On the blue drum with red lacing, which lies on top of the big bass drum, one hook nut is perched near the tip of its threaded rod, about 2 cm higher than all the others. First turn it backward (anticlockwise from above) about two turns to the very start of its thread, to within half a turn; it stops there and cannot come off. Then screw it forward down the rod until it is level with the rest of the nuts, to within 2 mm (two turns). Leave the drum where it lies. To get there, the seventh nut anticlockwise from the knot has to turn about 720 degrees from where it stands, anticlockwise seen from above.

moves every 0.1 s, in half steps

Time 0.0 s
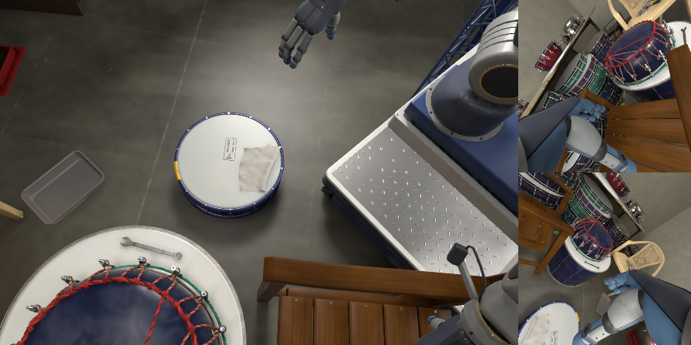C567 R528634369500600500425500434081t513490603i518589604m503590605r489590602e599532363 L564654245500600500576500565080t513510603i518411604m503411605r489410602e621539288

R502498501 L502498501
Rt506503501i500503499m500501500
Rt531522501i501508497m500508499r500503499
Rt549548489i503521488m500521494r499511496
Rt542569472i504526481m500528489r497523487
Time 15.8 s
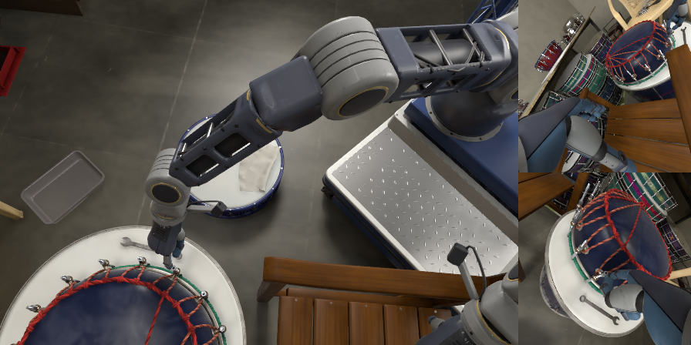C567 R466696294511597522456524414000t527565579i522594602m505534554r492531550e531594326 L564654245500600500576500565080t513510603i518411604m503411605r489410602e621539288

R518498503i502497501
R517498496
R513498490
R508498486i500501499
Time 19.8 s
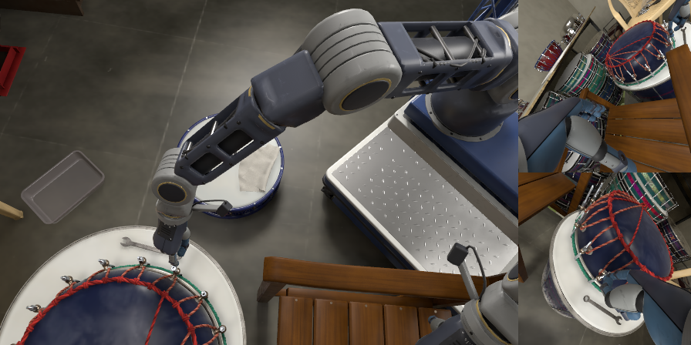C567 R468696294511597522456524414000t527565579i523591603m505534554r492531550e531592327 L564654245500600500576500565080t513510603i518411604m503411605r489410602e621539288

R510498487i502501499
R504498484i502502499
R497498486i501503499
R491498490
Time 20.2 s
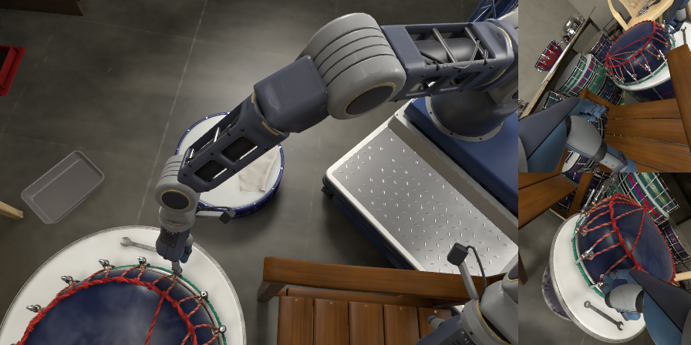C567 R469696291511597522456524413000t527565579i525591602m505534554r492531550e531592325 L564654245500600500576500565080t513510603i518411604m503411605r489410602e621539288

R488498493
R484498498i499501500
R485498505i498501500
R487498512
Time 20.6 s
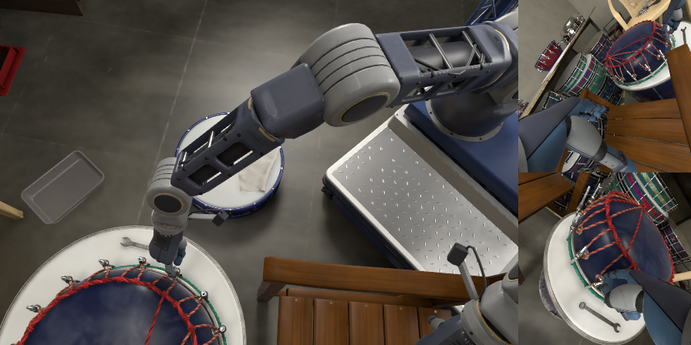C567 R466696290511597522456524413000t527565579i525594602m505534554r492531550e531595324 L564654245500600500576500565080t513510603i518411604m503411605r489410602e621539288

R493498517
R500498517
R505498515
R510498513
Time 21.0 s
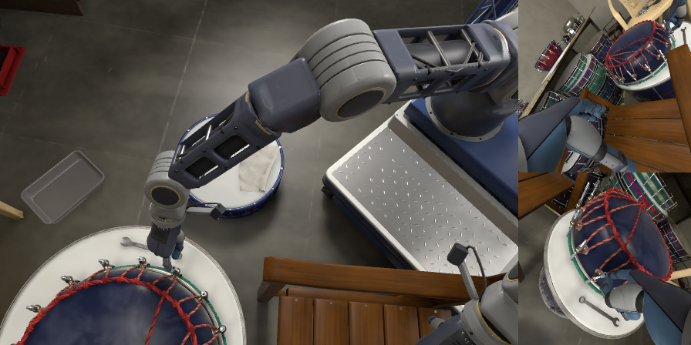C567 R465696293511597522456524413000t527565579i523595601m505534554r492531550e530595326 L564654245500600500576500565080t513510603i518411604m503411605r489410602e621539288

R516498509i501498501
R518498503i501498501
R517498494
R515498489i502500500e508494486
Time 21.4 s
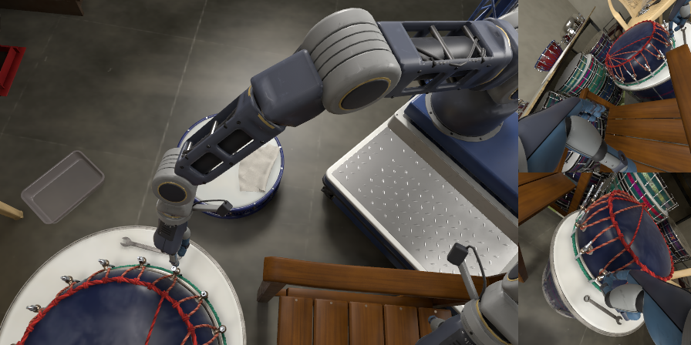C567 R468696294511597522456524414000t527565579i523591603m505534554r492531550e531592327 L564654245500600500576500565080t513510603i518411604m503411605r489410602e621539288

R508498486i502499500
R502496484
R496498488i501502499
R492498488i500502499
